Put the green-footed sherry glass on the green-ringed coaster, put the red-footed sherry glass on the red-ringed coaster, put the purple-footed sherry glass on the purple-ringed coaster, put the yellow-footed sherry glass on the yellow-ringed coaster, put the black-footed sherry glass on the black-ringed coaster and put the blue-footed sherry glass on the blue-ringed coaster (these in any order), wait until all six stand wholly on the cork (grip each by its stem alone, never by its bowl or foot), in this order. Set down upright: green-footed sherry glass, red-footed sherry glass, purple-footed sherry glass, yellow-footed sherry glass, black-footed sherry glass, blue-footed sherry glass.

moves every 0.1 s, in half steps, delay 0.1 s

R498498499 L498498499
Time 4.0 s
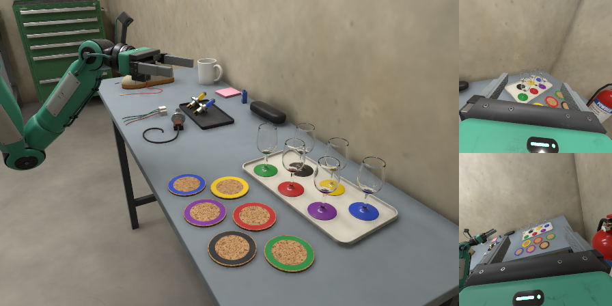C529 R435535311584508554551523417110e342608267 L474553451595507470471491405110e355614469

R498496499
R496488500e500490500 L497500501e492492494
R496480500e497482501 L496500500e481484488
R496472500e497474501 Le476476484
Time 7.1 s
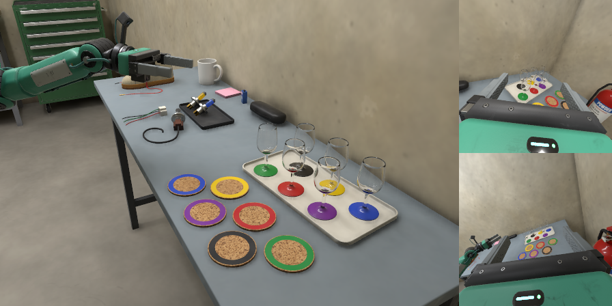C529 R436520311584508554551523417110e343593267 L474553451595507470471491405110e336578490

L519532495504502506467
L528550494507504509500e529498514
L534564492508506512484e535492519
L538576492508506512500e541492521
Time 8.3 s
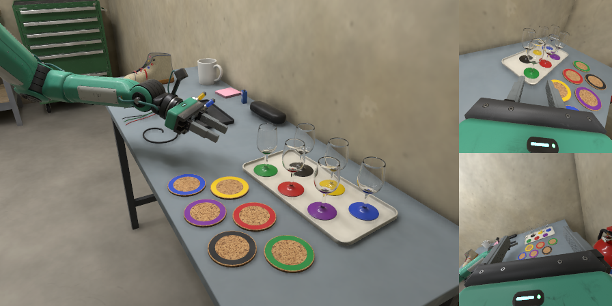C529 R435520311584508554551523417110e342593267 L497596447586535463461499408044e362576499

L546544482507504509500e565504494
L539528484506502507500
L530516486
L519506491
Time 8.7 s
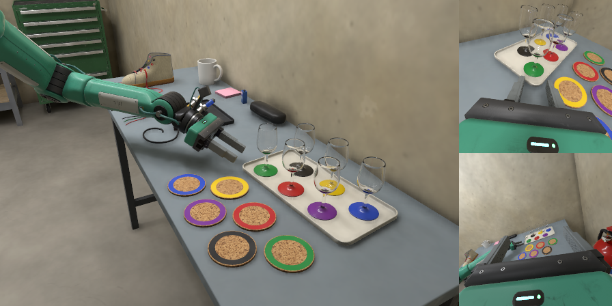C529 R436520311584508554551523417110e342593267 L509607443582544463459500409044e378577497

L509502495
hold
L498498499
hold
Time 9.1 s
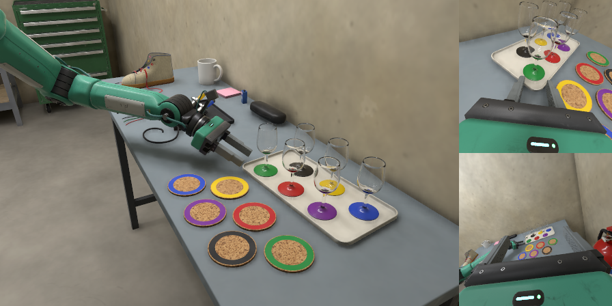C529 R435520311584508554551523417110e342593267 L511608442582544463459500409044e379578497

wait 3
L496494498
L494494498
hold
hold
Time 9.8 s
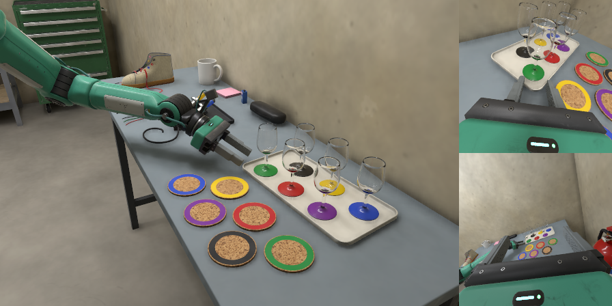C529 R435520311584508554551523417110e342593267 L511608442582544463459500409044e379578496

hold
L512498496
L529500493
L547500485
L554500479
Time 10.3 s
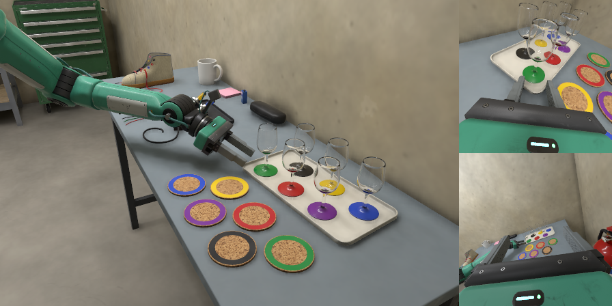C529 R435520311584508554551523417110e342593267 L515608441582544463459500409044e385579495

L548500479503502499500
L535500484e543498490
L520498489500500500500e527498492
L509498493
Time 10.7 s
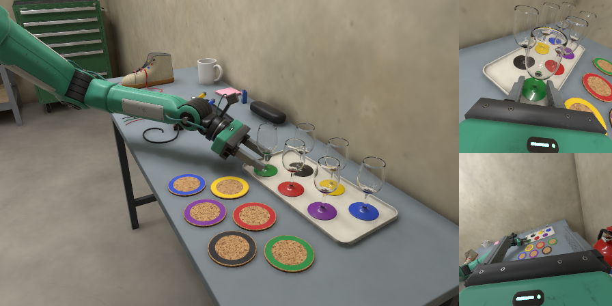C529 R436520311584508554551523417110e342593267 L524609437582544462458501409044e392580492

L503496497
hold
hold
L496498498500500500460
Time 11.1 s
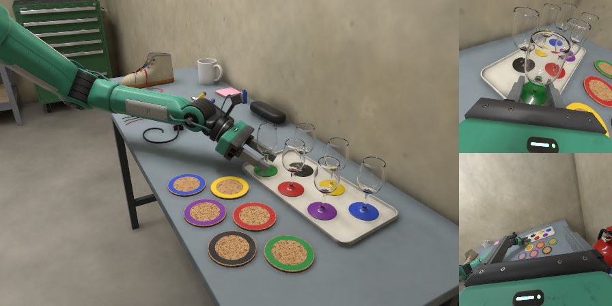C529 R435520311584508554551523417110e342593267 L526609437582544463458500409044e394580491

L496496498500500500460
L497496501500500500463
hold
L498498499
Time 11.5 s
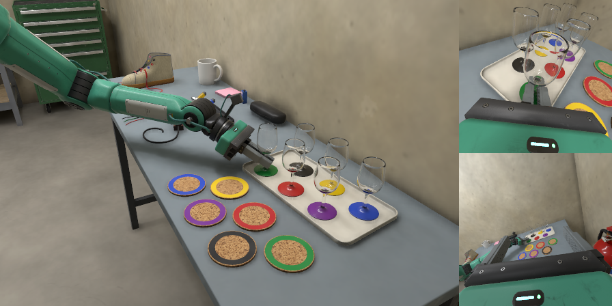C529 R435520311584508554551523417110e342593267 L526609437582544462458500409007e394580491

hold
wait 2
L496488498
L493478495500502500500
L491464485500504500500
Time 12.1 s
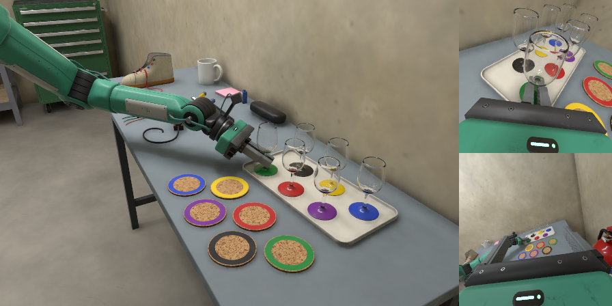C529 R436520311584508554551523417110e342593267 L525607436581544462458500409007e394579492

L485456474501508498500
L480456455501516498500
L477458434500522500500
L480466418500524500500
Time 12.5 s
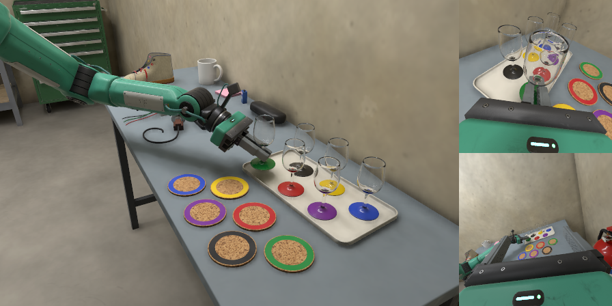C529 R435519311584508554551523417110e342593267 L523600429578544456450501413007e395577494

L484478409500524500500e545476501
L490490403500526500500e553480492
L496498401500526500500e559488479
L503506399498526499500e562500465
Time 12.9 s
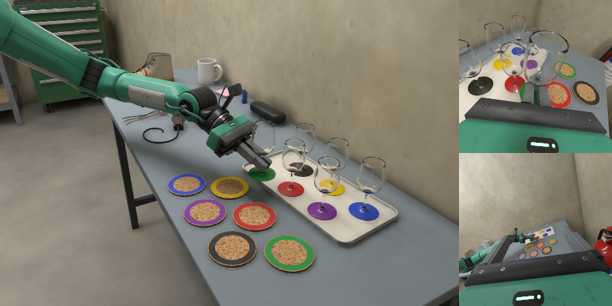C529 R435520311584508554551523417110e342593267 L521597407567544441434501425007e407572492

L508510397498524499500e563508452
L513514400500524500500e563514442
L517516401500524500500
L519518406500522500500
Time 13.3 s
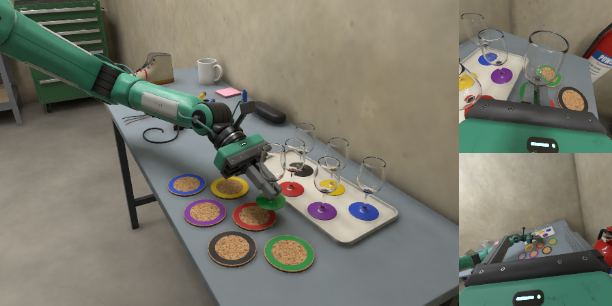C529 R435520311584508554551523417110e342593267 L524600385556544430421500438007e420574481

L517516416500520500500
L512510434500516500500
L507506451500512500500
L503502471
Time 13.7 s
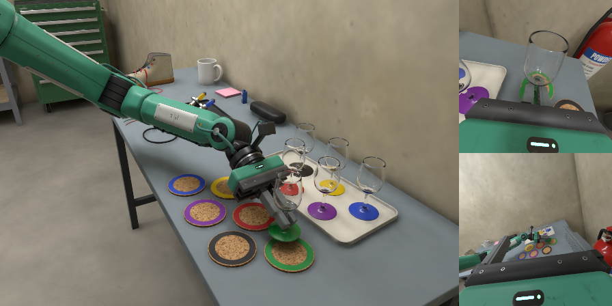C529 R436520311584508554551523417110e342593267 L527603372547544424415500447007e426577471

L501500487501504498500
hold
L498496499500500500500
hold
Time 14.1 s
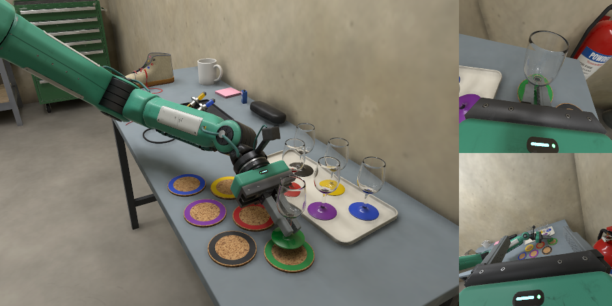C529 R435520311584508554551523417110e342593267 L528604369545544422414501450007e428578467

hold
L497504492
L495510485
L496514483
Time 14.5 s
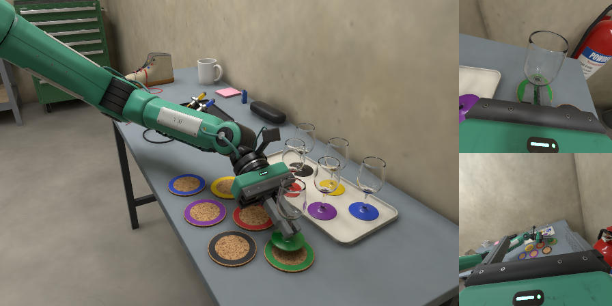C529 R435520311584508554551523417110e342593267 L528605368545544423414500450007e428578467

L497512486
L498510488
L500508494
L499506497
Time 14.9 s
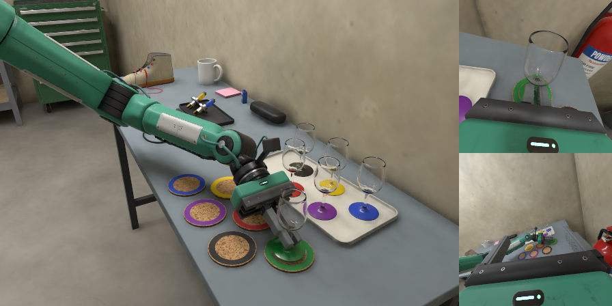C529 R435520311584508554551523417110e342593267 L528608365545544423414500450007e429580464

hold
L496500498
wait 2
L496500498500500500537
hold
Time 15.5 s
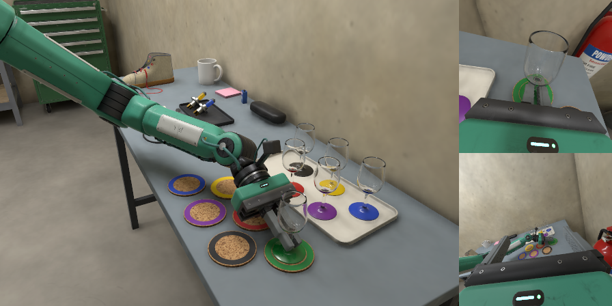C529 R435519311584508554551523417110e342593267 L528608365546544423414500449007e429581463

hold
L498496499
hold
hold
L495494507
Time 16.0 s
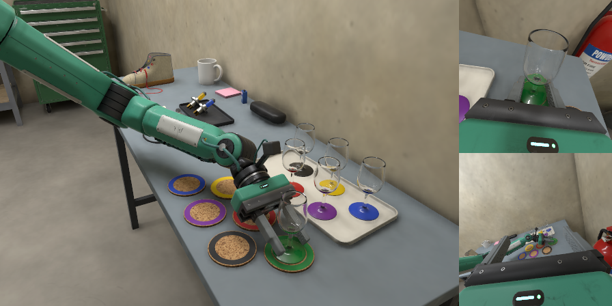C529 R435520311584508554551523417110e342593267 L528609365546544423414500449044e428581463

L488488519
L482482538
L478480558500496500500
L475480576500494500500
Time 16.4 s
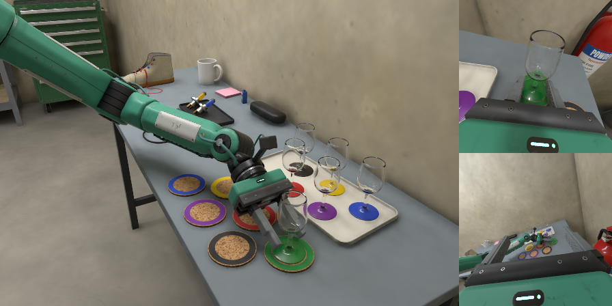C529 R435520311584508554551523417110e342593267 L526607369546544423414500449044e427579468

L473484591500494500500
L476488600500492500500
L479494604500490500500e453472567
L481496603500490500500
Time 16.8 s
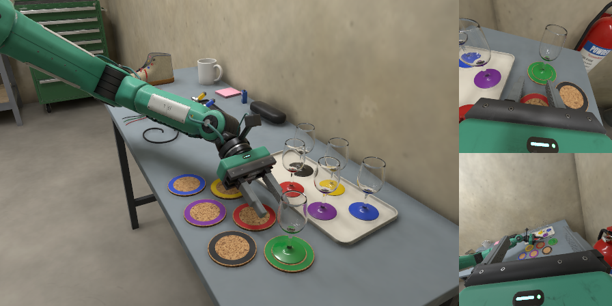C529 R435519311584508554551523417110e342593267 L521604388550544425417500445044e419573484

L484498602500490500500
L490498604500490500500
L493500605500490500500
L500500604501490498500
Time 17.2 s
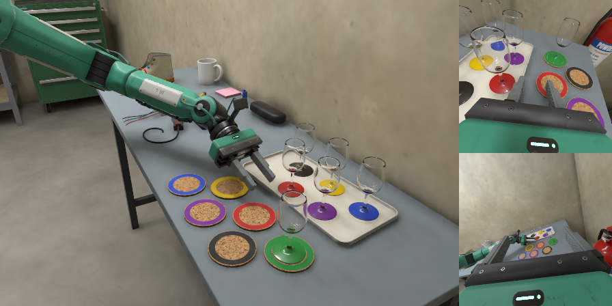C529 R435520311584508554551523417110e342593267 L518604413556544430421500438044e406565498

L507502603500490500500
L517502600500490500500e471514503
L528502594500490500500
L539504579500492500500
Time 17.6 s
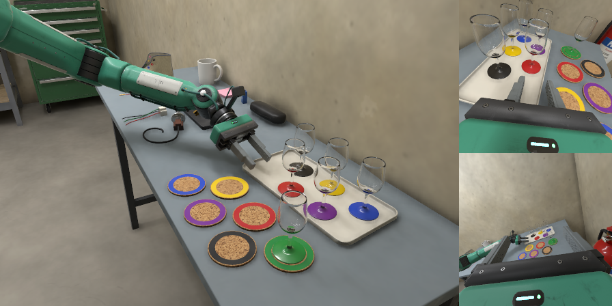C529 R435520311584508554551523417110e342593267 L521604435561544434426500433044e399567500

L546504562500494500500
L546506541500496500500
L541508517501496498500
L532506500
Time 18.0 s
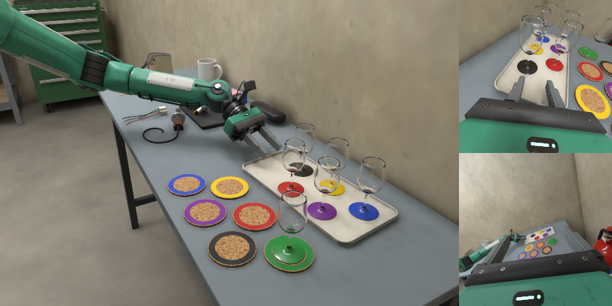C529 R436520311584508554551523417110e342593267 L530606447563544436429500430044e405569496

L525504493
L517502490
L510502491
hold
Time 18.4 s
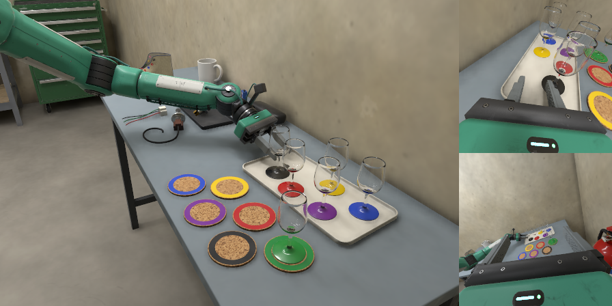C529 R435520311584508554551523417110e342593267 L536608446564543436429500429044e409571492

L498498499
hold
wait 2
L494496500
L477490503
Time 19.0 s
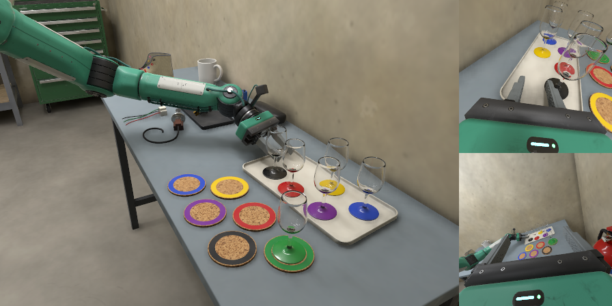C529 R435520311584508554551523417110e342593267 L536608445564543437429500429044e409571492

L458486507
L445486501
L443492492500498500500
L450500484
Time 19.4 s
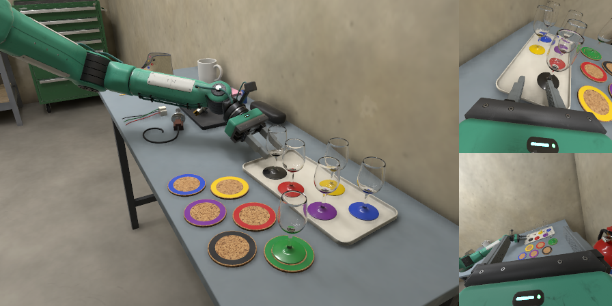C529 R435519311584508554551523417110e342593267 L526606446564544437430501429044e400568499

L460504481
L473504487
L482502491
hold
